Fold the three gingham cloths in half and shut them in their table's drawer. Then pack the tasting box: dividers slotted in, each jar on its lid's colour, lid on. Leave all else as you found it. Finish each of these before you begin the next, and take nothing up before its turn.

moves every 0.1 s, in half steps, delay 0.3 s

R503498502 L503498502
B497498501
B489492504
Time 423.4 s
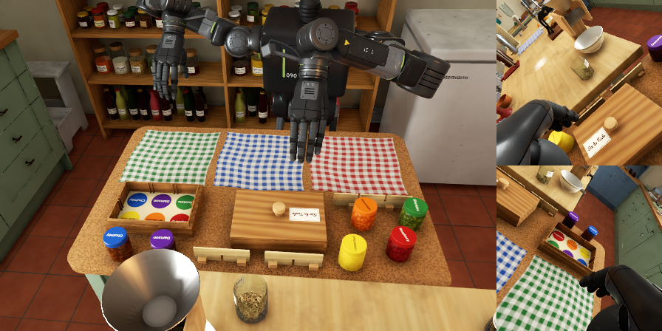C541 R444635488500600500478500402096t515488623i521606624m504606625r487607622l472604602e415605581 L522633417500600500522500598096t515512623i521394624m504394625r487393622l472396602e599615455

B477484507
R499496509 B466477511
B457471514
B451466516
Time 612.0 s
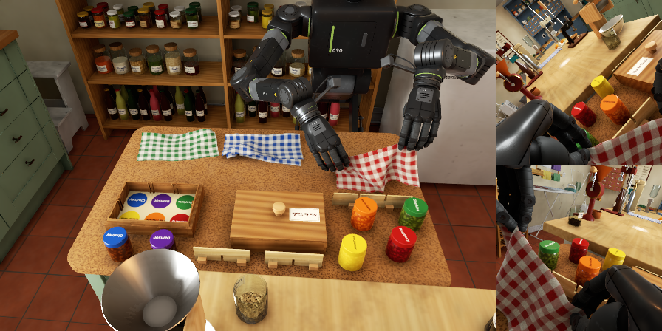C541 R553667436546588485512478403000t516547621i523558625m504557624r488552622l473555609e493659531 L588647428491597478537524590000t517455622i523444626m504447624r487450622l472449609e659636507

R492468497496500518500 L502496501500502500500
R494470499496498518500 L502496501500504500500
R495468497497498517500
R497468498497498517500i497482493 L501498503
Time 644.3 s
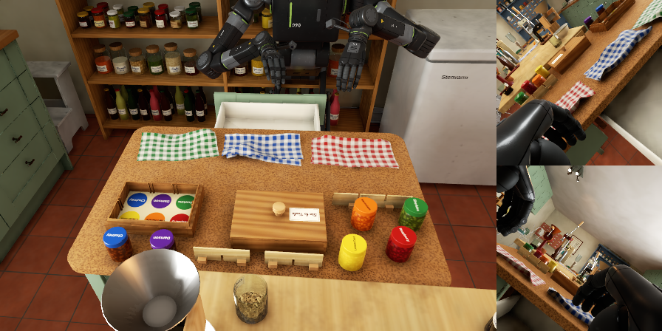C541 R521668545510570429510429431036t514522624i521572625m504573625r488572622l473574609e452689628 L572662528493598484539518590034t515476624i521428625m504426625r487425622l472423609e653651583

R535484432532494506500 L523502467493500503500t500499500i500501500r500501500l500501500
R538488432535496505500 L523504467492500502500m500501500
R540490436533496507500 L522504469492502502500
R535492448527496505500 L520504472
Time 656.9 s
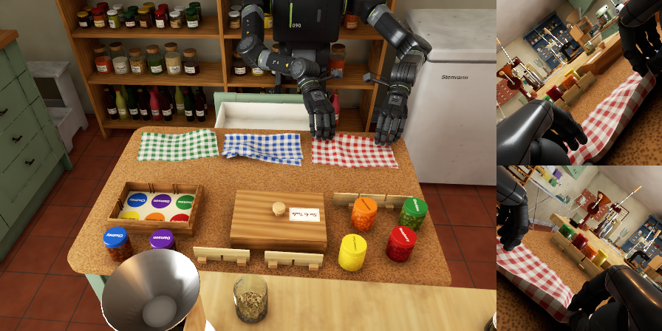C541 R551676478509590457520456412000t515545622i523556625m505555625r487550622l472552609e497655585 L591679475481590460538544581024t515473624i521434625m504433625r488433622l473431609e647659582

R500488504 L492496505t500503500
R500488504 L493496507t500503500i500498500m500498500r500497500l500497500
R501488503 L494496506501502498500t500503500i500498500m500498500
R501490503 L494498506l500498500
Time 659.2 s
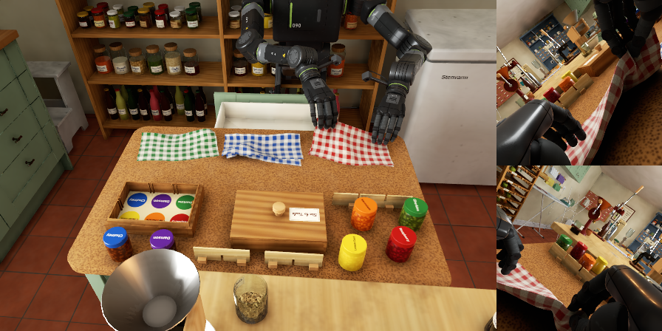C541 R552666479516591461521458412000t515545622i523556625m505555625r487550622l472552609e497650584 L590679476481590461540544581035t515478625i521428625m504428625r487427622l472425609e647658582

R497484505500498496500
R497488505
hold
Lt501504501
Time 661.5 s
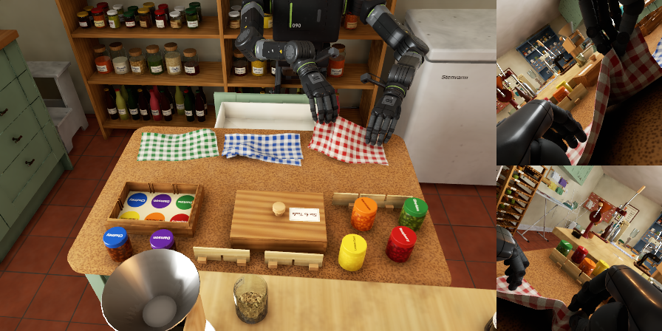C541 R552661479521591463522459411000t515545622i523556625m505555625r487550622l472552609e496648583 L585678474476588459544547576030t515476624i521431625m504431625r487430622l472428609e644659580

Lt500497500m500504500r500503500l500503500
Lt501492498i500504499m500502500r500503500l500504500
Lt500501500i500501500r500499500l500499500
Lm500501500
L498498503i500499500m500499500r500502500l500501500
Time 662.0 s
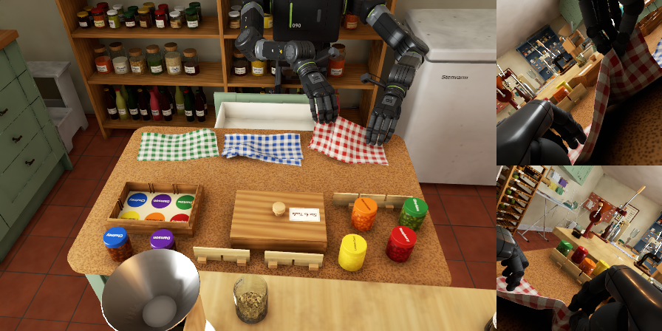C541 R552661479521591463522459411000t515545622i523556625m505555625r487550622l472552609e496648583 L585678474476588459544547576022t515471624i521434625m504433625r487435622l472433609e644659580

Lt500495499i500503499m500501500r500504500l500504500
Lt500499500i500501500m500502500r500501500l500501500
Lt500497500i500501500m500501500r500502500l501502500
Lt501490497i500505499m500503499r500502500l500502500
Lt500501500i500501500m499500500r500501500l500501500
L499498502t500495499i500503500m500502500r500502500l500502500
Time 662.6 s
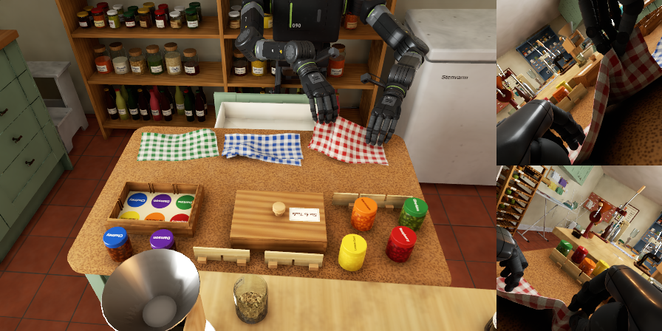C541 R552661479521591463522459411000t515545622i523556625m505555625r487550622l472552609e496648583 L585679474476588459544547576018t515468624i521436625m504434625r487437622l472435609e644659580

Lt501489496i500506498m500504499r500502500l500502500
Lt502480492i499511496m500506498
Lt502485494m500505498r500502500l500502500
Lt502487495i499508497m500504499r500502500
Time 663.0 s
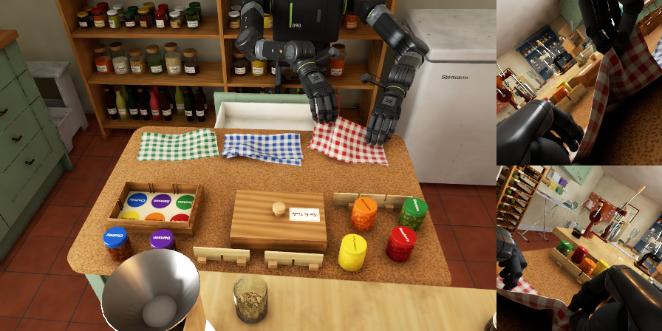C541 R552661479521591463522459411000t515545622i523556625m505555625r487550622l472552609e496648583 L585679474476588459544547576011t515464623i521439625m504436625r487439622l472437609e644659580

L498498503i500509497
Lt503483492i500511496m500505498r500502500l500502500
Lt503483492i500513496
Lt503482491m501506498r500502500l500502500
Li499514495
L498498503t503481491m500506499r500502500l500502500
Li499515494m500506498
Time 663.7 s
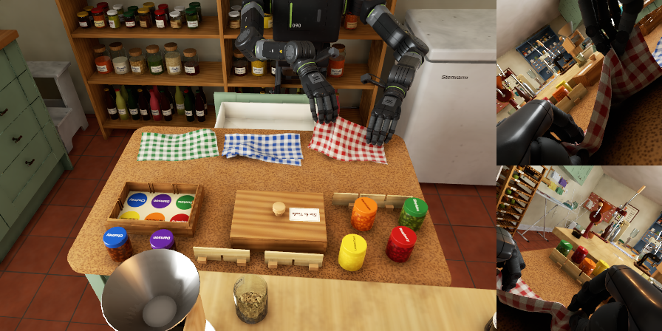C541 R552661479521591463522459411000t515545622i523556625m505555625r487550622l472552609e496648583 L585679474476588459544547576000t516455621i521442624m504441623r487443622l472441609e644659580

Lm500507498
Lt503480490r500502500l500501500
hold
Li500516494
hold
Lm500507497l501501500
Lt502479490
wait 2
Li498517494m501508497r500501499l500501500
Lt502479489
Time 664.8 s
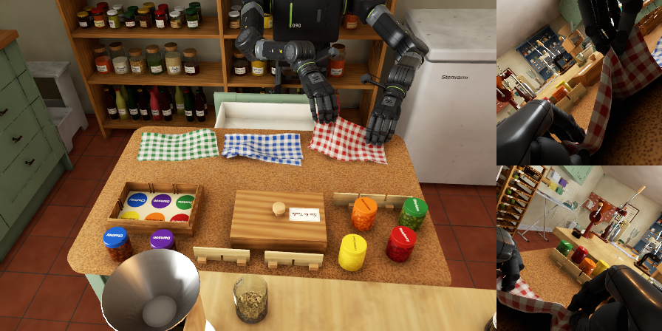C541 R552661479521591463522459411000t515545622i523556625m505555625r487550622l472552609e496648583 L585679474476588459544547576000t516455621i522442625m504442625r487446622l473445609e644659580

Li498517493r500501500
Lt502477489i498517493r500502500
R498496503501500503500 L503486502501498498500
R498494503500500504500 L509472501
R500492504500500507500 L513452501505498496500m500509497l500501500
R499492509499502509500 L517438503506496494500m500509496
R500490512501502510500 L515432507508496495500i497518492
R498490515501500510500 L514436511508496495500t502477488l500501500e505458492
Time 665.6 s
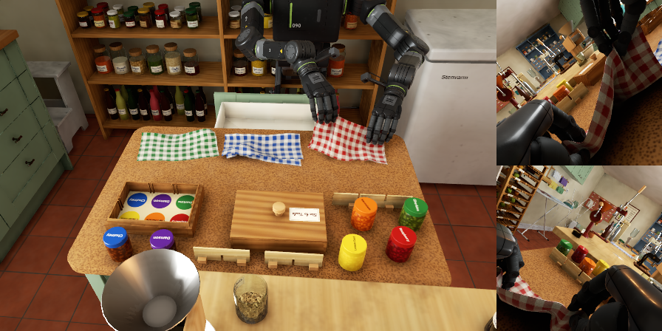C541 R552661479519591463522460411000t515545622i523556625m505555625r487550622l472552609e497647583 L586677474477589460544546577000t517455622i523442626m504442625r487448622l473446609e644658580

R495488516502500508500 L510444514508498495500
R496488518500500507500 L507452516508498495500
R494486525501500506500 L502462523508498495500
R494484532502500504500 L500468531r500501500
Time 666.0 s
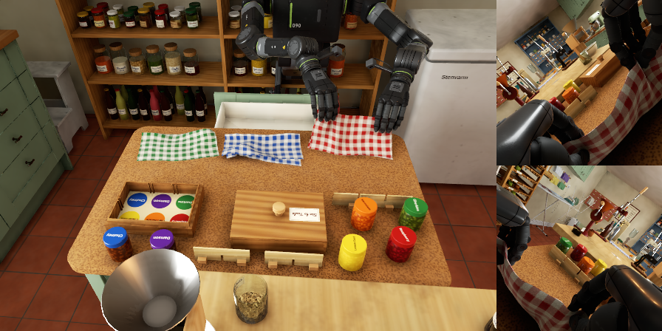C541 R552660480513592464524461411000t515545622i523556625m505555625r487550622l472552609e497646583 L589666475480591463543542580000t515455622i520442626m503443625r487448622l473447609e645652579

R493482545505500503500 L499472544505500496500
R491478556e462502504 L493476557505502496500
R490478565506500501500 L489478564507500497500
R485480566509500501500 L482484567507500497500
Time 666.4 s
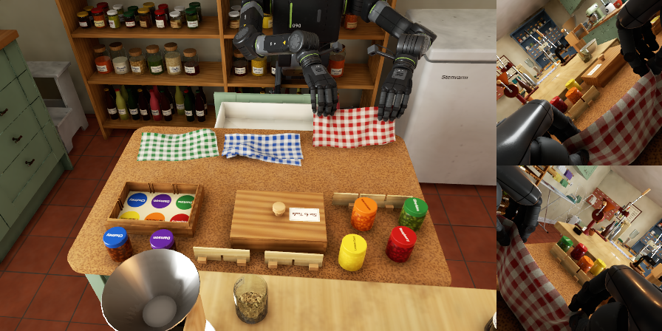C541 R551658484510593464526463411000t515545622i524556625m505555625r487550622l472552609e494646583 L590659479483593467543537582000t515455622i519442626m503443625r487448622l473447609e647647579

R479486560509500501500 L477488559507500497500
R475490548507500500500 L475492548
R468496536506500501500 L468496536504500498500
R463498529506500501500 L460500529504500498500
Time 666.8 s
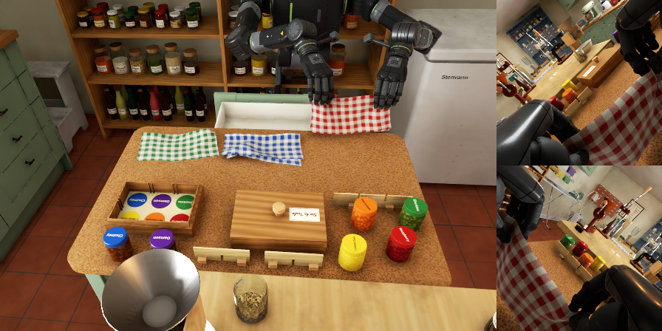C541 R549655495508594468526466409000t515545622i524556625m505555625r487550622l472552609e486647584 L589655490485594471544533583000t515455622i519442626m503443625r487449622l473447609e652646582

R454502525506500501500 L453502527507500497500
R449504525 L448502527e478492486
R444506526504498500500 L444504526504500498500
R442508525504498500500 L442508525504502498500
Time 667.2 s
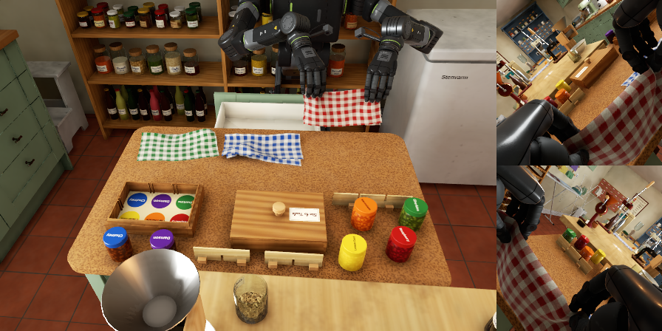C541 R544654503508595471526470408000t515545622i524556625m505555625r487550622l472552609e480648586 L583655497486595473545530584000t515455622i519442626m503443625r487449622l473447609e653646582

R439508523503500502500 L440510524504502498500
R440510521503500502500e453506522 L439510523504500498500
R441512520503500502500 L440510521
R442512518504500500500 L441510520503500499500
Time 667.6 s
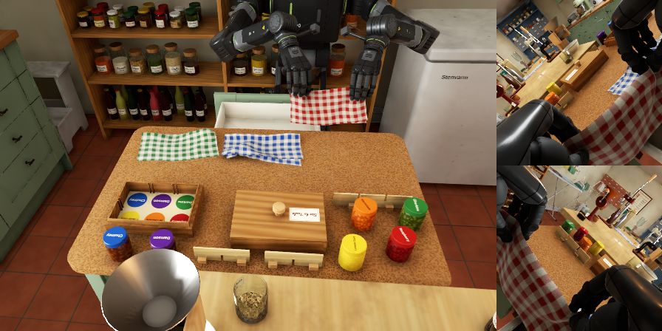C541 R534655507508596474527473407000t515545622i524556625m505555625r487550622l472552609e471651589 L573657502488596476545527585000t515455622i519442626m503443625r487449622l473447609e648645579

R443512516 L443512516
R446512515504500500500 L447514514501500498500
R447514514 L448514512501500498500
R448516512 L448516512
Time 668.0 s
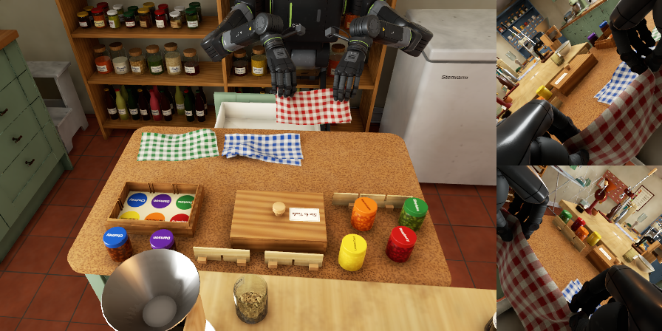C541 R524658510506597476527475407000t515545622i524556625m505555625r487550622l472552609e462652594 L563659505488597478545525585000t515455622i519442626m503443625r487449622l473447609e642646576

R449518510502500501500 L448518512503500499500
R447520509 L449520510
R448520508502500501500 L449520510e459502491
R448522508502500501500 L448522508501500498500
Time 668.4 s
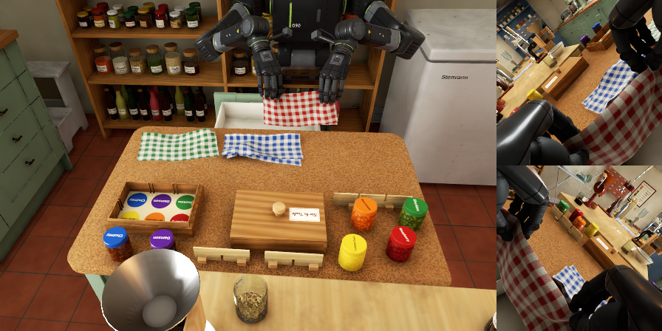C541 R513661513506597478527477406000t515545622i524556625m505555625r487550622l472552609e456655599 L552662507489597479546523586000t515455622i519442626m503443625r487449622l473447609e634647574

R449522506502500501500 L448524508
R449526506 L449524506
R449528506502500501500 L450526504
R450526504 L450526504500500500500
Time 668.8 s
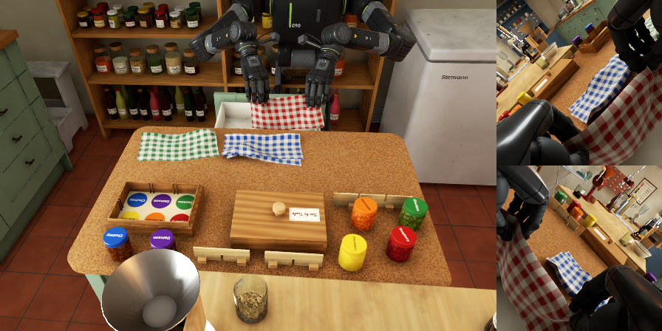C541 R502665514506598479527478406000t515545622i524556625m505555625r487550622l472552609e450657604 L542667509490598481546522586000t515455622i519442626m503443625r487449622l473447609e626648572

R457524501 L458524502
R467518500 L468518501
R483510501e491498511 L483510501
hold
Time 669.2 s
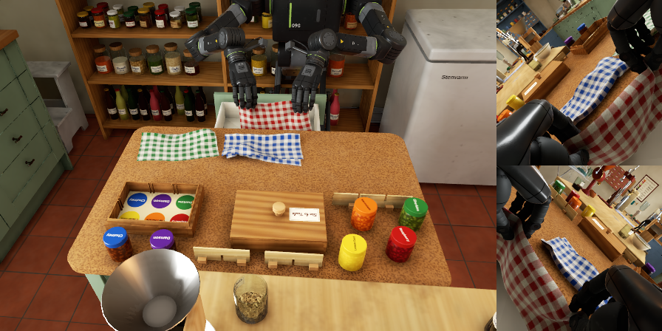C541 R493671515505598480527479406000t515545622i524556625m505555625r487550622l472552609e445659609 L532672509491598481546521586000t515455622i519442626m503443625r487449622l473447609e618650571

R501496503
hold
hold
hold
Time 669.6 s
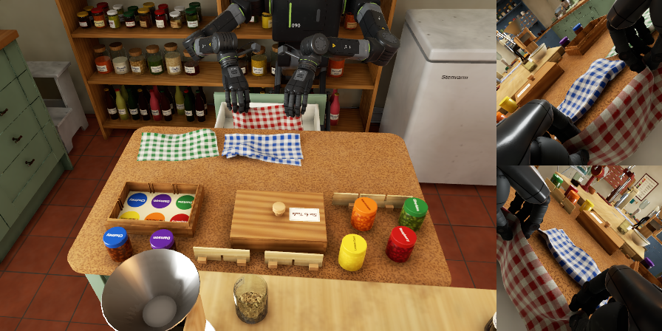C541 R488673515506598480527479406000t515545622i524556625m505555625r487550622l472552609e443659611 L527675509491598481546521586000t515455622i519442626m503443625r487449622l473447609e614651572

hold
R504496500 L504496500
R506496501 L506496501
hold
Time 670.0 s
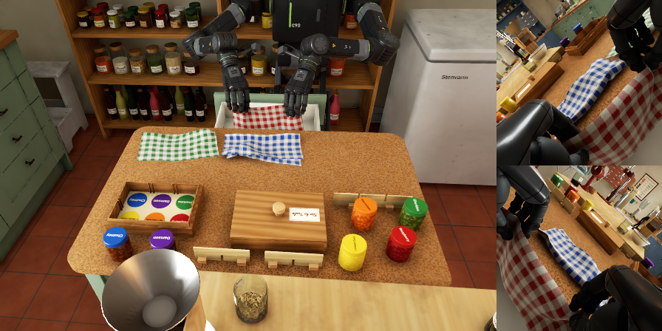C541 R488674515506598480527479406000t515545622i524556625m505555625r487550622l472552609e443659611 L527675509491598481546521586000t515455622i519442626m503443625r487449622l473447609e614651572

hold
hold
hold
hold
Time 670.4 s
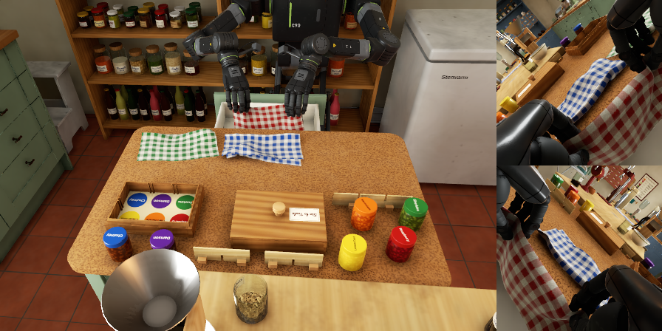C541 R488673515505598480527479406000t515545622i524556625m505555625r487550622l472552609e443659611 L528675509491598481546521586000t515455622i519442626m503443625r487449622l473447609e614651572

hold
L502498501
R502500501498502499500 L502504501499500502500
R502506501496502500500 L502510501496498502500
R502512501494502499500 L503518502495498504500
R502514501492502497500 L503524502493496503500
R501518503492504497500 L503526502492496505500
R502516501491504499500 L502524504492496505500
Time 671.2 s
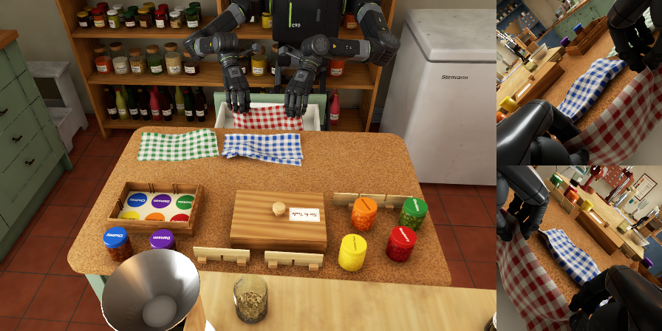C541 R488674515506598479526478406000t515545622i524556625m505555625r487550622l472552609e443659612 L528676509490598480546522586000t515455622i519442626m503443625r487449622l473447609e614652572

R501518503492504497500 L502524504494498506500
R502516501494504499500 L502524501495498504500e507514504
R501518503494504499500 L502524501496498502500
R503518502 L502522501494498501500
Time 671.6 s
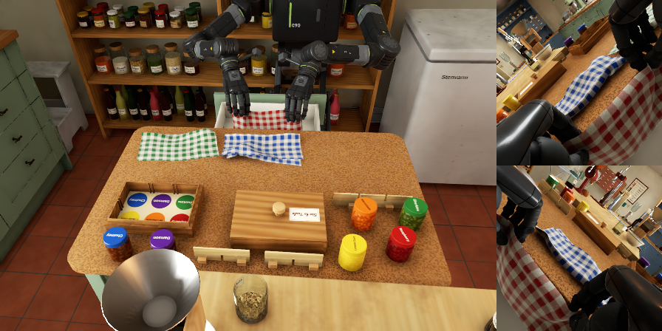C541 R488678514507596474524473407000t515545622i524556625m505555625r487550622l472552609e442663614 L528681509488596476543527586000t515455622i519442626m503443625r487449622l473447609e616656573

R503518502496502500500 L502520504496498502500
R503516502 L502520504496498502500
R502516501 L503520502
R501516503497500501500 L502520501
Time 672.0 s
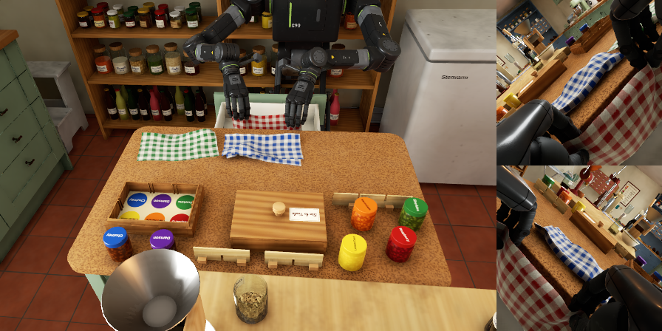C541 R488681514507595470522469407000t515545622i524556625m505555625r487550622l472552609e442665616 L527685509487595473541530586000t515455622i519442626m503443625r487449622l473447609e617659574

R502516508 L503518507
R503516514 L501518513
R504514519 L504516517
R505512522 L506512518
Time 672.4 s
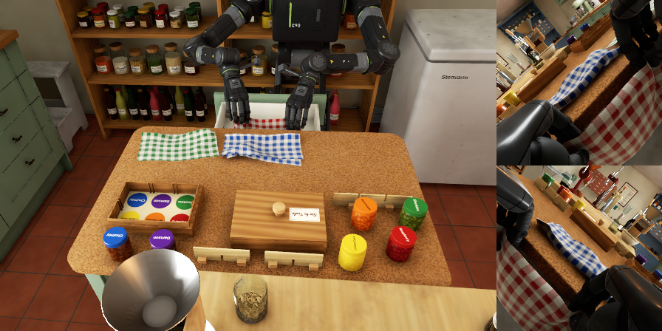C541 R488685514507595469521468408000t515545622i524556625m505555625r487550622l472552609e442667618 L528689509486595471540532586000t515455622i519442626m503443625r487449622l473447609e617662575

R504510524 L506510520
R504510524 L505508522
R504508524 L502506523
R505508526 L502504523
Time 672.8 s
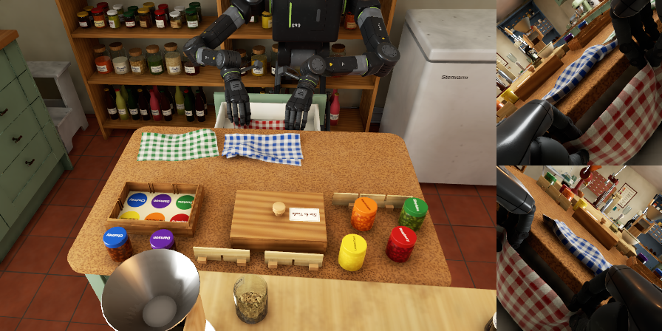C541 R489688517507595468521467408000t515545622i524556625m505555625r487550622l472552609e441669620 L528693511486595471540532586000t515455622i519442626m503443625r487449622l473447609e618664576

R503506525 L504504524
R505506526 L504506524
R504506524 L505506522
R504508524 L504508519
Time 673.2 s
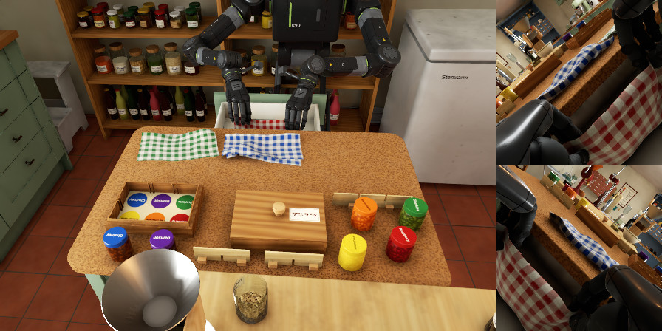C541 R489690521507595468521467408000t515545622i524556625m505555625r487550622l472552609e439670624 L528695515486595471540532586000t515455622i519442626m503443625r487449622l473447609e620666577

R503510521 L504510519e508504503
R505512522 L504510519
R503512521 L504512519
R505514522503500499500 L503512518
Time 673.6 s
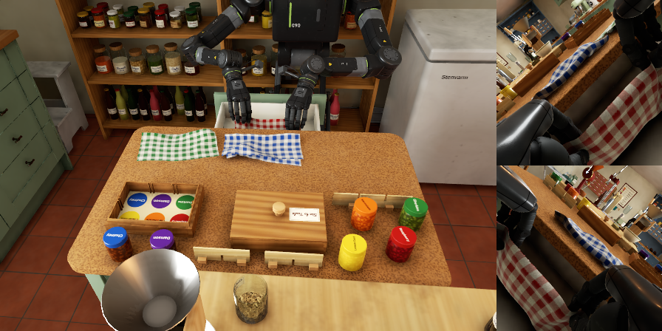C541 R489692526507595468521467408000t515545622i524556625m505555625r487550622l472552609e437671627 L529696519486595471540532586000t515455622i519442626m503443625r487449622l473447609e621668578

R503516521 L503514518501500498500
R504516519 L504514517503500499500
R504518519 L504514517
R504516517 L505514515
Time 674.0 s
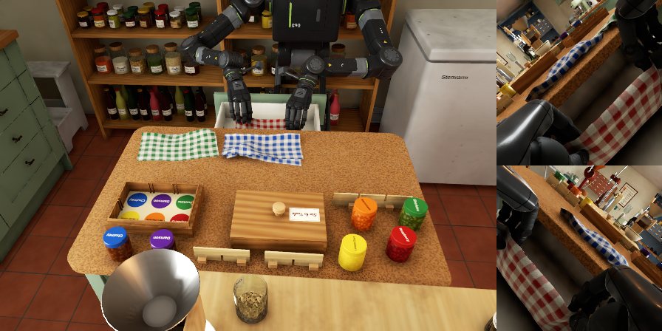C541 R490695530507595468521468408000t515545622i524556625m505555625r487550622l472552609e436672630 L529699523486595471540532586000t515455622i519442626m503443625r487449622l473447609e622669578

R504518517502500501500 L503514514
R504516517 L503516514
R504518517 L503514514
R502518515502500501500e494498510 L503514514
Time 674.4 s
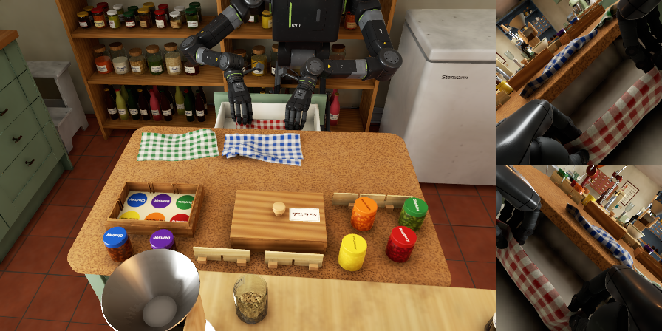C541 R490699533507595469521468407000t515545622i524556625m505555625r487550622l472552609e436673633 L529702526486595472540531586000t515455622i519442626m503443625r487449622l473447609e623671579

R502518515 L504514512
R503518514502500501500 L503516511
R505518515503500499500 L503516511497500501500
R503520514 L503516511
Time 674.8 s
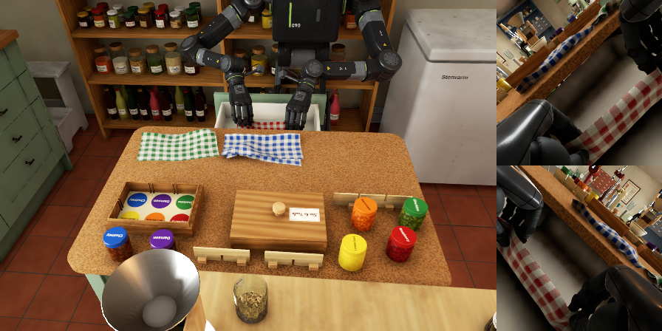C541 R491702536507595470521469407000t515545622i524556625m505555625r487550622l472552609e435674635 L530705528486595472540531586000t515455622i519442626m503443625r487449622l473447609e624674581

R501520513503500502500 L503518511496500502500
R503520511 L504516509
R504516509 L502514508496500502500
R503512507 L503508507
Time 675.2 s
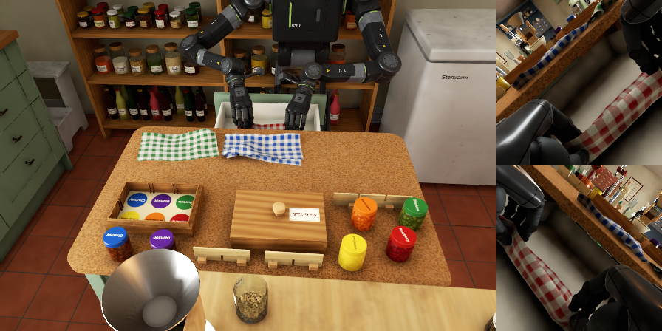C541 R491706538507596472521471407000t515545622i524556625m505555625r487550622l472552609e434675637 L530709530486595471540532586000t515455622i519442626m503443625r487449622l473447609e624676582

R502504504 L502506504
hold
hold
R502498501
